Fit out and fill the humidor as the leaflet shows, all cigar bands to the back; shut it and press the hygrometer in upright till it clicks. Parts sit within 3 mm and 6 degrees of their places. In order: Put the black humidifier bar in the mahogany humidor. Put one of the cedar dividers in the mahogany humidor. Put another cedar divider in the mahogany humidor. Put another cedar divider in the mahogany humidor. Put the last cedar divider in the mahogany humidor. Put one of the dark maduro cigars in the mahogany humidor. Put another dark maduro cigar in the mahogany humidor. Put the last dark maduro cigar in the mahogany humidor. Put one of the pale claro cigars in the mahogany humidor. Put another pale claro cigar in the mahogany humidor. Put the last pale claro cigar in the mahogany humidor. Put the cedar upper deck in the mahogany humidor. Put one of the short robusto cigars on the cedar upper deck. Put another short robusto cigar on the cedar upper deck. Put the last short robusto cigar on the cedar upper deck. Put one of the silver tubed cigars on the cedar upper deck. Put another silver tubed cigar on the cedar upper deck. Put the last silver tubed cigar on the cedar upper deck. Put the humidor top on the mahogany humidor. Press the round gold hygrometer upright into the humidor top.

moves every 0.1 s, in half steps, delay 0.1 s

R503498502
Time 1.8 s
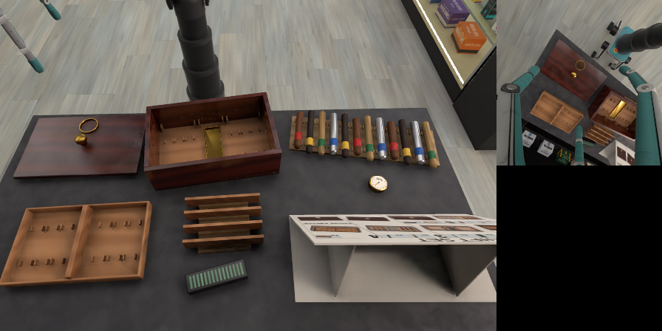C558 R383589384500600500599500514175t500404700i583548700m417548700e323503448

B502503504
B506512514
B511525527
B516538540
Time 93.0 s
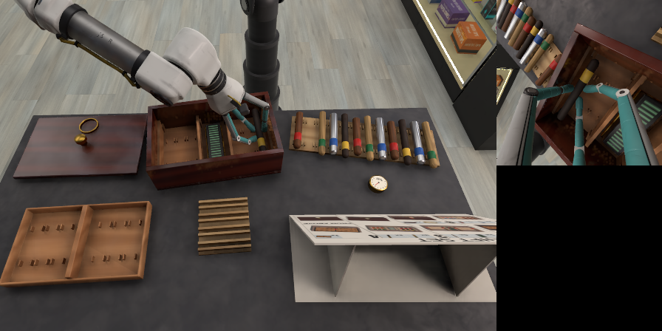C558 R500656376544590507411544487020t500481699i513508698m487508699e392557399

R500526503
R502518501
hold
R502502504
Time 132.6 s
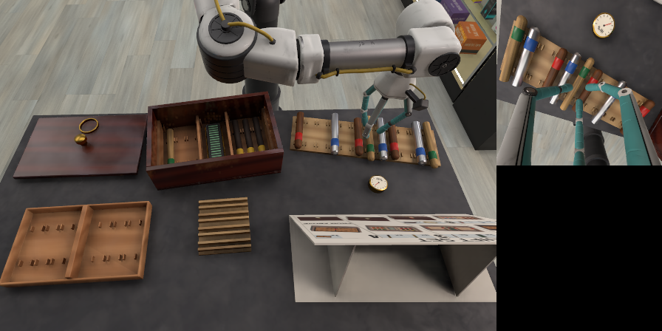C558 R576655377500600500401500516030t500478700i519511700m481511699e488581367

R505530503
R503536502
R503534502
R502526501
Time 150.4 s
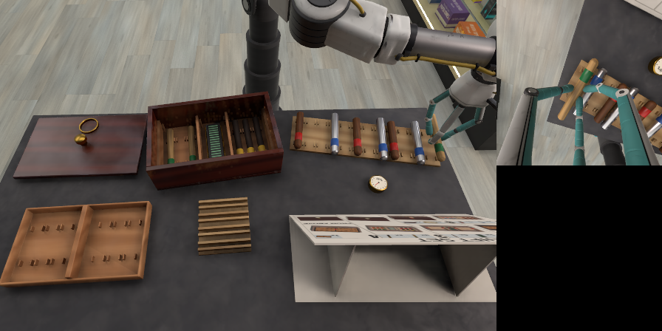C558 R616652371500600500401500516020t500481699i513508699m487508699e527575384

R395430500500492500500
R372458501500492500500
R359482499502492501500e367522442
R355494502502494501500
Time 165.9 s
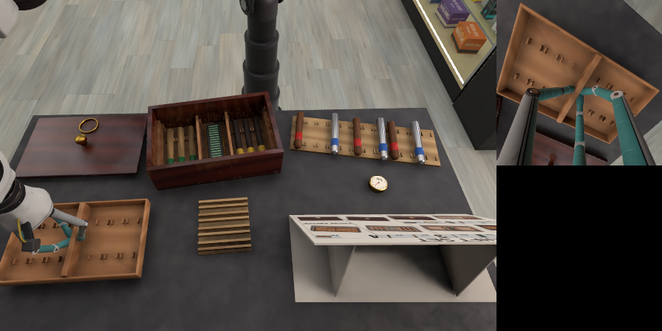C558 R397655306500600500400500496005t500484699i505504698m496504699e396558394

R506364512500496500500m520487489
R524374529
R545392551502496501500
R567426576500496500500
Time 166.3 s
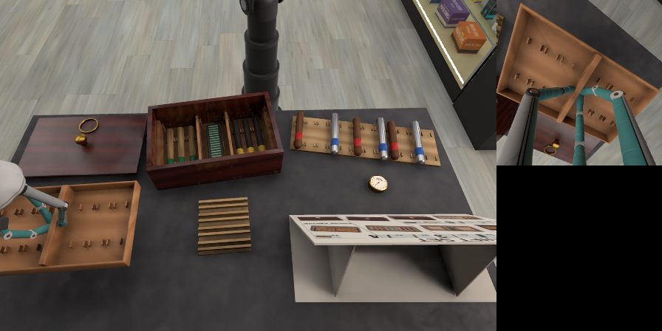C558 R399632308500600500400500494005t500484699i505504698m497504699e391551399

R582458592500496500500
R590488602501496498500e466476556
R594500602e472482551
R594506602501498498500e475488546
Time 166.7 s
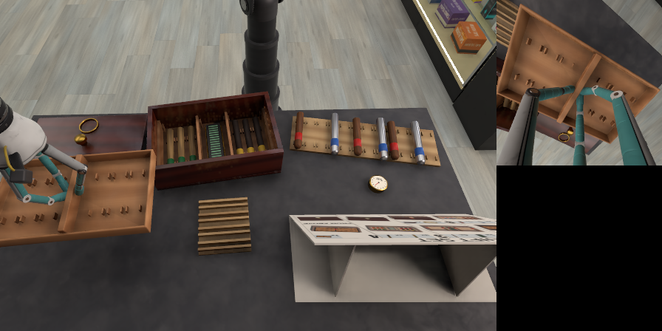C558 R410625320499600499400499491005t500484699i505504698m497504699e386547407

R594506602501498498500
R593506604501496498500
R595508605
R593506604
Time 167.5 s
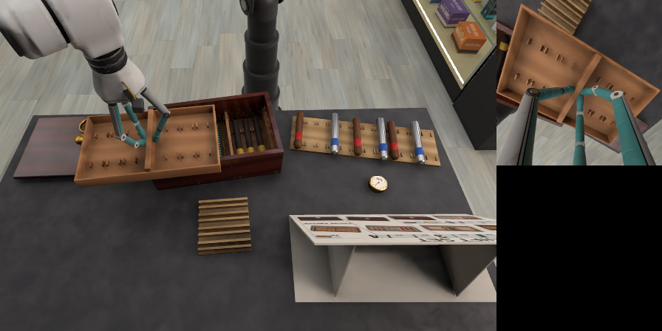C558 R443629356499600499401499488005t500484699i505504698m497504699e381542418

R589504596503498500500
R573504580503498500500
R554502559
R531500536501498498500
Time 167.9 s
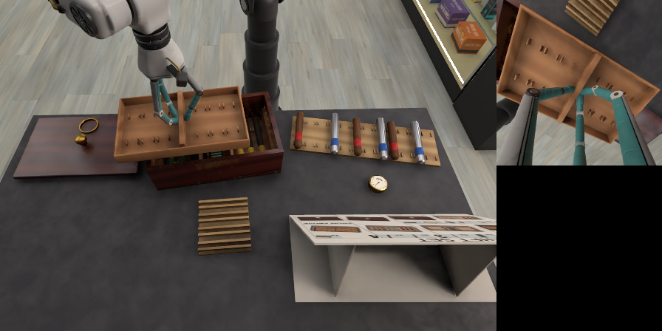C558 R456630369499600499401499487005t500484699i505504698m497504699e382544415

hold
hold
hold
hold
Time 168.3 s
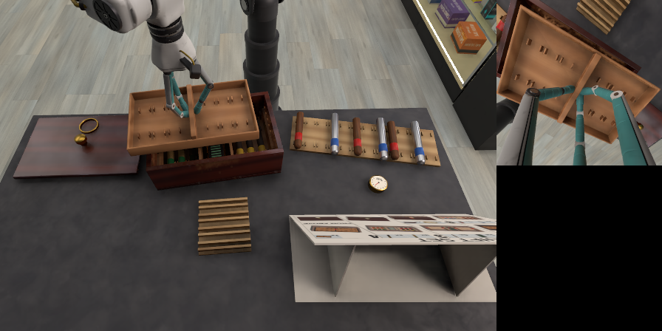C558 R460630374500600500401500486005t500484699i505504698m497504699e382544414

hold
hold
R502498501
hold
hold
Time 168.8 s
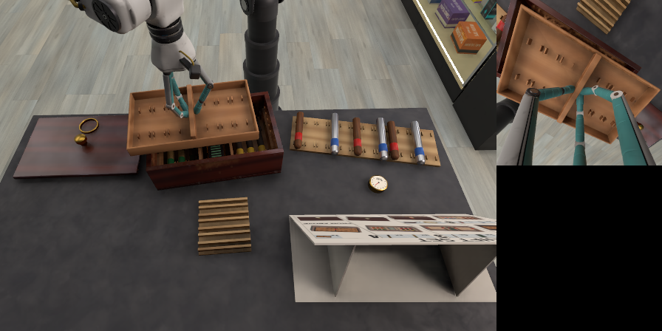C558 R460630374500600500401500486005t500484699i505504698m497504699e382544414

hold
hold
R510498502
R522500500
R539502496501502498500
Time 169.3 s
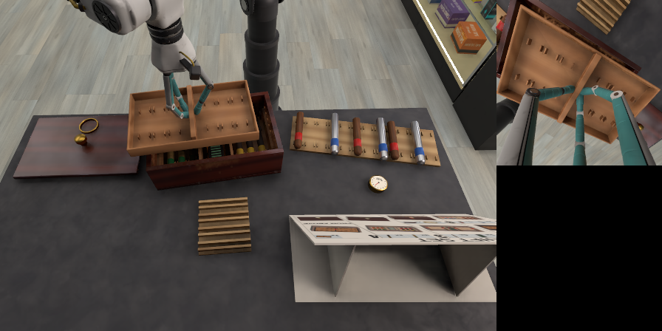C558 R460631373500600500401500486005t500484699i505504698m497504699e382544414

R549504493504502498500
R549508493
R541514494
R528518498
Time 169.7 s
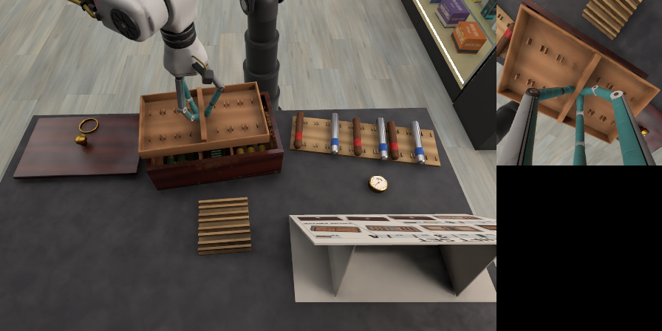C558 R468632372501600502401501487005t500484699i505504698m497504699e387549405

R517520500
R508524503
R503530502
R502540504
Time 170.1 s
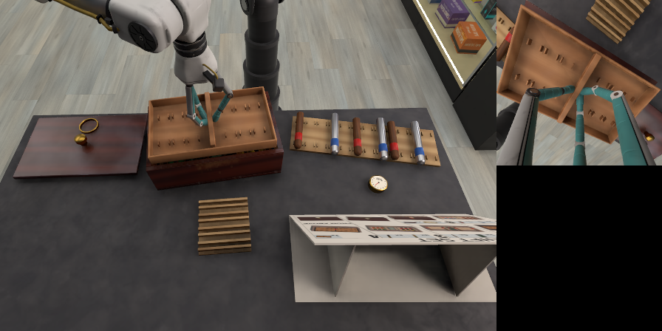C558 R470636371501600502401501487005t500484699i505504698m497504699e388550403

R502546504
R500546503
R500540503498500499500
R500528503
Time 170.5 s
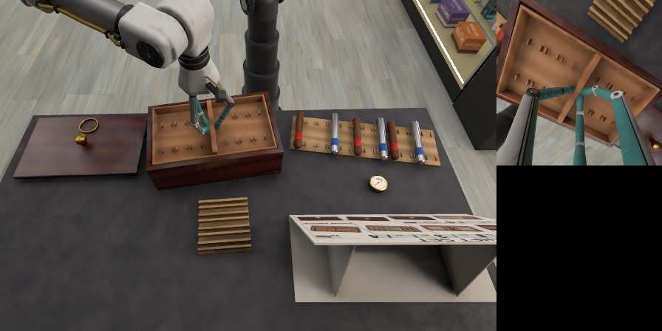C558 R470644371501600502401501487005t500484699i505504698m497504699e390552401

R502516504
R502506504
hold
hold
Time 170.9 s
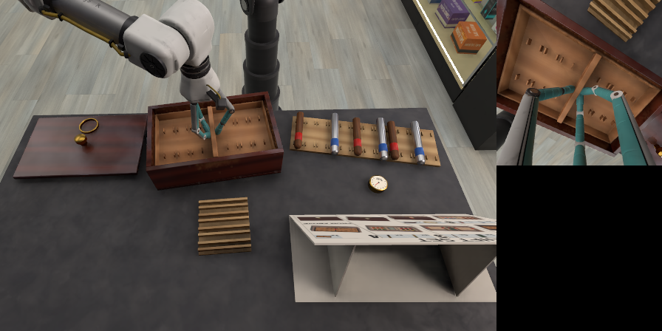C558 R471648371501600501401502487005t500484699i505504698m497504699e390552401

R500500503t500514495i485491493m515490492
Rt500505499i495497498m505496498
Rt500499500i501500500m499500500
Rt500499500i501500500m499500500
Rt500498500i501500500m498501500
Rt500498500i502501500m498501500
Rt500495500i506503500m494503500
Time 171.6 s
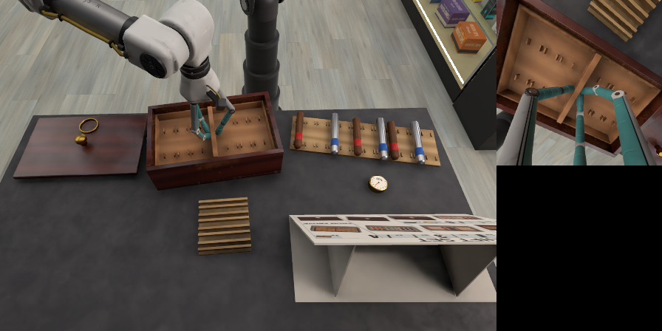C558 R470648371501600501401502487010t500482699i506505699m495505699e390552401

Rt500492500i513506500m486506500
Rt500494500i511505500m488505500
Rt500499500
Rt500503500
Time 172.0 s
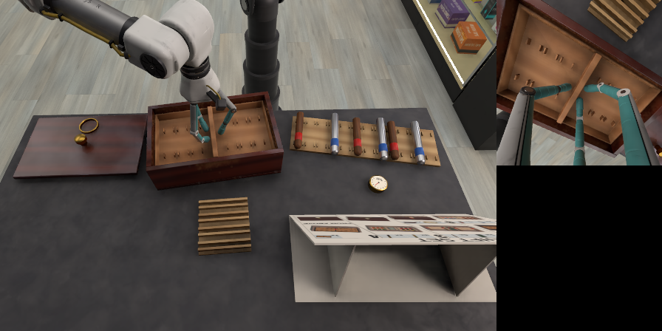C558 R470648371501600501401502487031t500474699i517510699m483511699e390552401

hold
hold
hold
R502478504
R504458505500502500500
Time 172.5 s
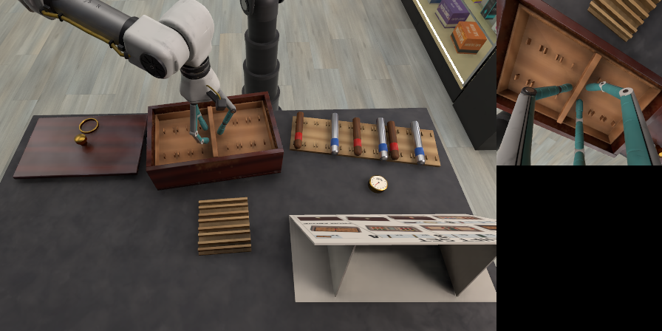C558 R470648371501600501401502487032t500477699i519511699m481512699e390552401

R521434508500504500500
R542424513500508500500
R578436520499512502500
R607456525499514502500
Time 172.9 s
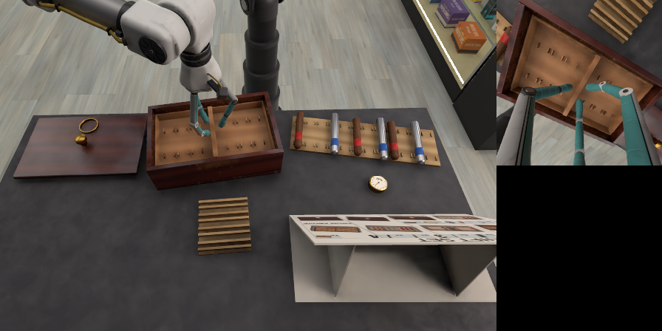C558 R473640372502600501401502489032t500477699i519511699m481512699e390552401

R628476530499514502500
R634484532499514502500m499500500e602552403
R634488535500514500500e616544407
R634488535499514502500e622538412
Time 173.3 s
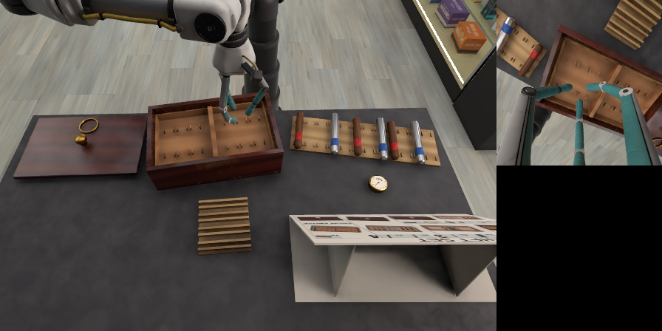C558 R492634376501600501400501497032t500477699i519511699m481512699e404560386

R635490533499514502500e628540421
R634494532499514502500
R626516532500516500500
R610544531498516499500
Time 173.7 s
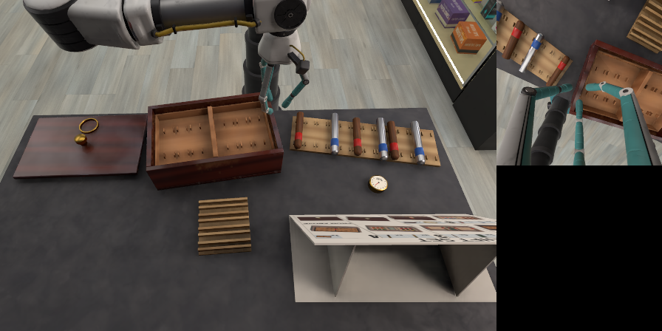C558 R514633381500600501400500505032t500477699i519511699m480512699e427567371

R574580523498514499500
R541602514498512499500
R514596508498508499500
R502576504498506499500
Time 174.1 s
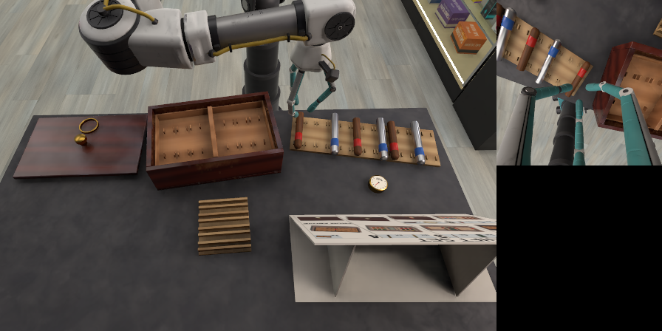C558 R529643385500600500401500513032t500477699i519511699m480512699e443575367

R500542503
hold
hold
hold
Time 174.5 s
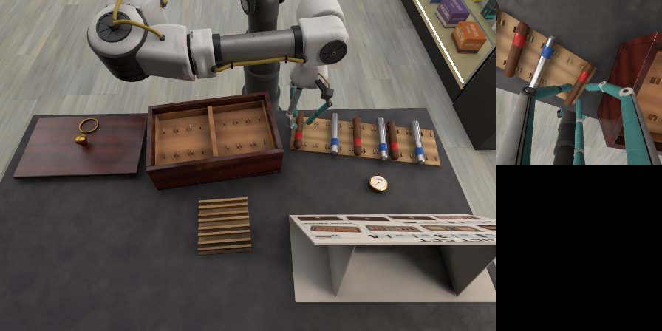C558 R530654385500600500401500516032t500477699i519511699m480512699e443580368

R500498503
hold
R500500503
R499506502
R497516500
R496528499500502500500
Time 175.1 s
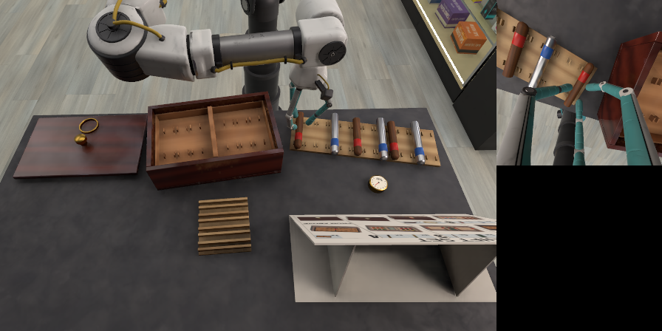C558 R529654385500600500401500516032t500477699i519511699m480512699e443580368

R497534500
R497536500
R499530502
R500522503
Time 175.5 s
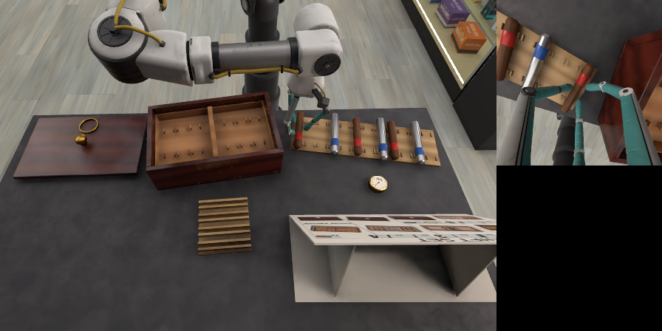C558 R529660384500600500401500517032t500477699i519511699m480512699e442582369

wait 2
R500500503
Rt500502500i499499500m502499500
Rt500505500i497498500m504498500
Rt500504500
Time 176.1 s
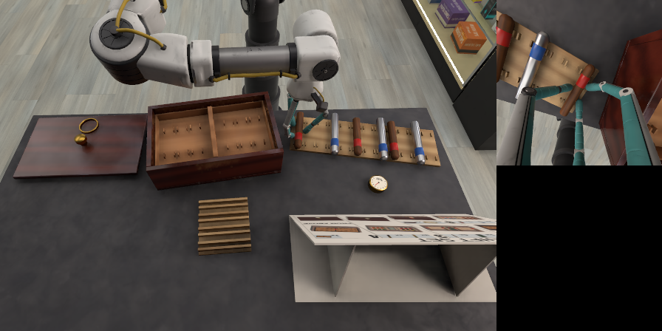C558 R529663384500600500401500517032t500478699i519511699m480511699e442583370

Rt500501500i499499500m501499500
Rt500503499i497499499m503498499
Rt500505499i496497499m504497499
hold
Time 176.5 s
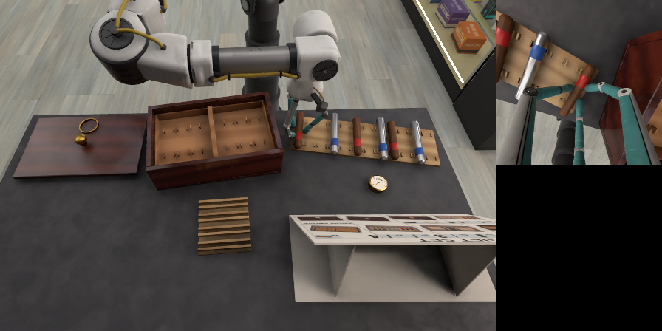C558 R529663384500600500401500517026t500479700i516510699m484510699e442583370

hold
hold
R500482503
R500464503
R500432503500496497500
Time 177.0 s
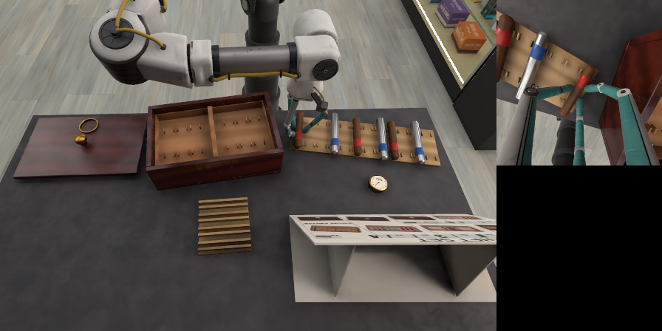C558 R529661384500600500401500517024t500480700i515509699m486510699e442582369

R498408503499490492500
R496388502499484484500
R487382501498480482500e438440505
R466394493499478477500m501496499
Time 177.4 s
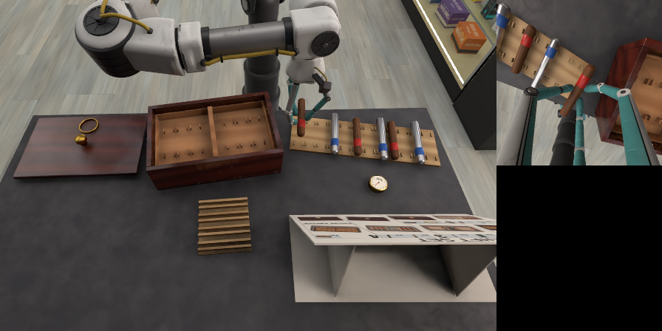C558 R529647384506600499401506511024t500480700i515509699m486510699e439578369

R440414485499476477500
R409452476500478478500
R391482471500478478500m502498499
R384504468502480480500
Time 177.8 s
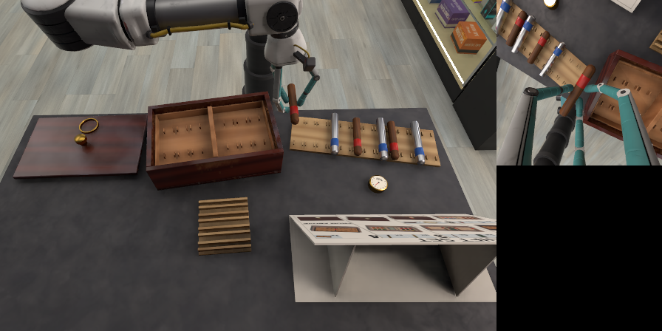C558 R519634381519598500402519498023t500480700i514509699m485509699e421568374

R388510468501482481500
R411510474501486484500
R437506483501490488500
R465502490
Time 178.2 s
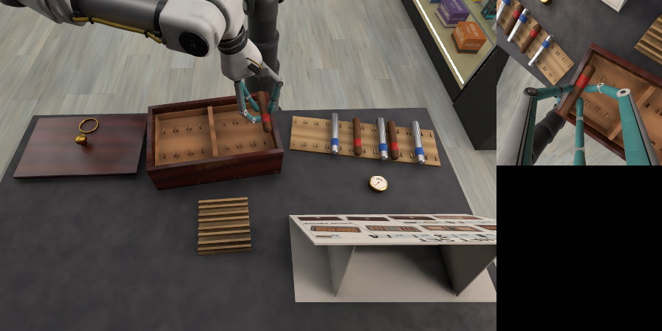C558 R502635376529596504405529488023t500480700i515509699m486510699e397558392

hold
hold
hold
R502512504
R501528506500498500500
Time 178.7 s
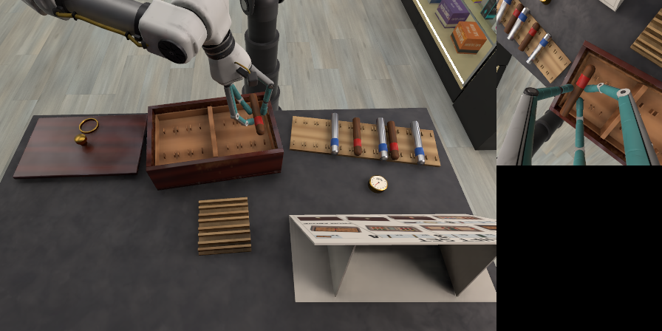C558 R499636375531595504406531487023t500480700i515509699m486510699e393554397

R503548507
R501558506
R501556506
R499548504
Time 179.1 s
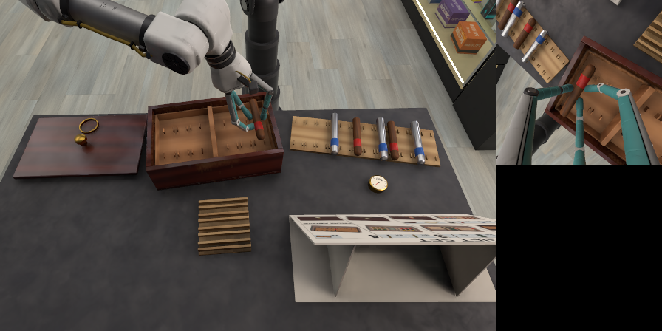C558 R499642375531595505406531486023t500480700i515509699m486510699e393556396

R500532503
R500522503
hold
R502504504
